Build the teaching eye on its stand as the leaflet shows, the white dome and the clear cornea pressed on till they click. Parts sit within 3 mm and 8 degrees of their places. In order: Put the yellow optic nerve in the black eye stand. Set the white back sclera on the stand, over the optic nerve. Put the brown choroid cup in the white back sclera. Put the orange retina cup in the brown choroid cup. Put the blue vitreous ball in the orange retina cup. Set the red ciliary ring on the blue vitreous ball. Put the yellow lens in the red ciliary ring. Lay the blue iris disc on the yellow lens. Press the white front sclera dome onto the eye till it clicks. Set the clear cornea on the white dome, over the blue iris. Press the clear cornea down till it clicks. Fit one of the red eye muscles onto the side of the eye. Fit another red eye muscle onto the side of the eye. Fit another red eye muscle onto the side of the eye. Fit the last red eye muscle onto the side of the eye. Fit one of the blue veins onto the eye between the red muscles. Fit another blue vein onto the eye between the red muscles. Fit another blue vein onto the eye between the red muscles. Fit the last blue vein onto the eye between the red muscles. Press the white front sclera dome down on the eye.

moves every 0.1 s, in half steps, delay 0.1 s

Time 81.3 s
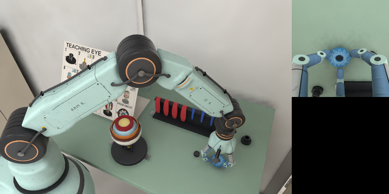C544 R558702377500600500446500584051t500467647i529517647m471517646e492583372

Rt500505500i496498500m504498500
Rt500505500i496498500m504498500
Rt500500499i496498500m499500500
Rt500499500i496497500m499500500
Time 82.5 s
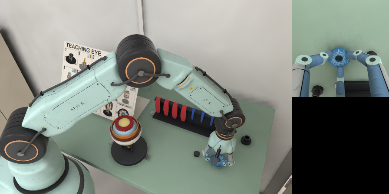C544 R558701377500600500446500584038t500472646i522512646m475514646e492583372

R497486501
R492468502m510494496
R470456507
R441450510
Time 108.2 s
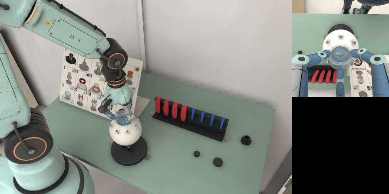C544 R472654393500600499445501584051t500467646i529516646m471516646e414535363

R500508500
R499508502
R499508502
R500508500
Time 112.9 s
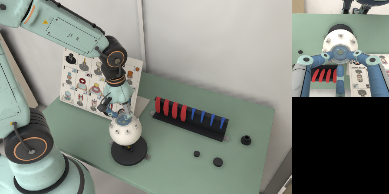C544 R472652393500600500445500584035t500474646i522513646m478513646e412535362

R500472500t500503500i498499500m502499500
R500484500t500504498i495497498m505497498
R500496500t500498501i502501502m497501502
Rm498501501
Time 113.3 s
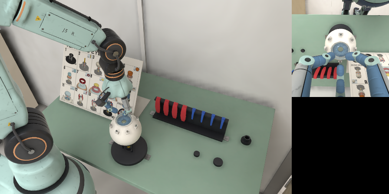C544 R472647393500600500445501584026t500479645i518510645m482510645e409535360

R500500500m498501502
B499500500
B490501500
B475503500
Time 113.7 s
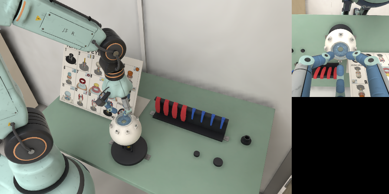C544 R472647393500600499445501584031t500476647i520511647m480512647e409535360

B461505500
B453507500
B453507500
B463505500
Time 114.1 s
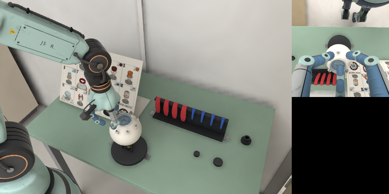C544 R462647378500600500445501584031t500476647i520511647m480511647e400535348

B478503500
hold
hold
hold
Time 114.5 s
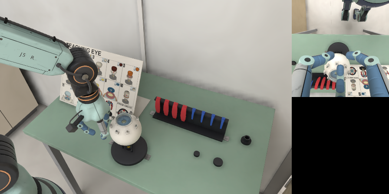C544 R457647371501600500445500584031t500476647i520511647m480511647e393535338

hold
hold
hold
hold
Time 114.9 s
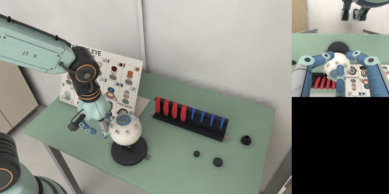C544 R457647372500600500445501584031t500476647i520511647m480511647e394535339

R511500516
R525502535500504500500
R544502558503514499500
R559502580504524498500
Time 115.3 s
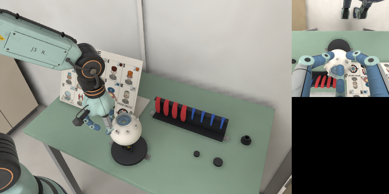C544 R461647377500600500448501585031t500476647i520511647m480511647e398535341

R568502595504534498500
R572504603507542497500
R574506604508548498500
R574508601510552499500
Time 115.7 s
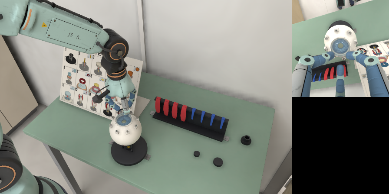C544 R476648398502600502473498596031t500476647i520511647m480511647e413538352

R574514601511552498500
R572520600511552498500
R570524599510550499500
R568528595510548499500
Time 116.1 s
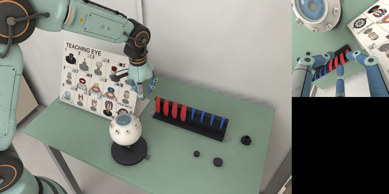C544 R491651420504600507512492599031t500476647i520511647m480511647e428546365

R557536578510540499500
R542544557507530500500
R527558536507522500500
R516570520507518500500
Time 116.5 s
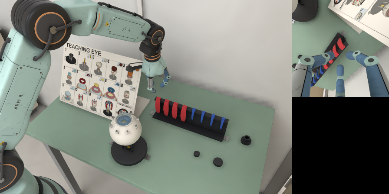C544 R503660436505599511538488592031t500476647i520511647m480511647e440558377

R506562509503512499500
R501544503
R500522500
hold
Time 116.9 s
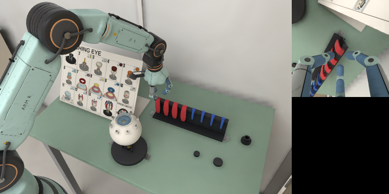C544 R504672438506599512545487589031t500476647i520511647m480511647e445564381

hold
hold
R500512500502502501500
R499524502502504501500
R498530503500504500500
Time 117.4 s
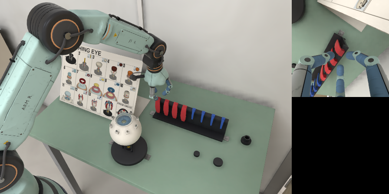C544 R504673438506599512545486588031t500476647i520511647m480511647e445565382

R498530503
R496524502
R497516501
hold
